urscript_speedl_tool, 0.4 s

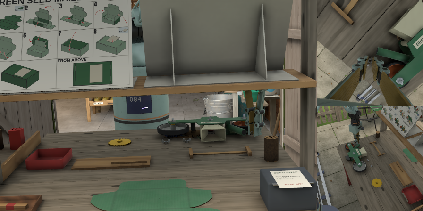R 341 474 1725, 0 100 1, -56 -1 83, 15. Camera 1363, -1 21 98, 100 5 0

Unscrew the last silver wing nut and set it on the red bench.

speedl(in_tool([0.000, 0.000, 0.026, 0.00, 0.00, 0.00]), a=5)
rq_move(254)
